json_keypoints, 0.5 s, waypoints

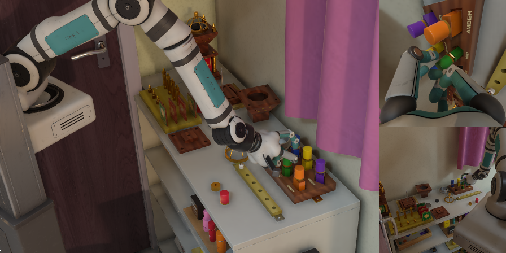R 511 -481 88, 72 -18 -67, 4 97 -22, 31, tips 0 -26 146, -22 7 87, -9 -14 111, -16 22 147, -39 -13 146. Base. Camera -594 -1286 1115, 57 61 -55, 69 -72 -8
{"arm": {"points": [425.3, -459.0, 169.0, 510.4, -505.3, 93.7, 512.2, -456.0, 82.4], "thumb": [0.0, -26.3, 146.2], "index": [-21.5, 7.3, 87.1], "middle": [-9.4, -14.1, 111.4], "ring": [-15.7, 21.7, 146.6], "little": [-38.7, -13.0, 146.5]}, "base": [0.0, 0.0, 0.000]}

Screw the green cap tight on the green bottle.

{"arm": {"points": [428.8, -516.9, 167.4, 525.7, -506.3, 92.7, 497.8, -463.3, 81.1], "thumb": [0.0, -26.2, 146.2], "index": [-20.1, 6.6, 93.4], "middle": [-11.5, -16.4, 104.8], "ring": [-16.1, 21.9, 146.3], "little": [-38.6, -13.0, 146.4]}}
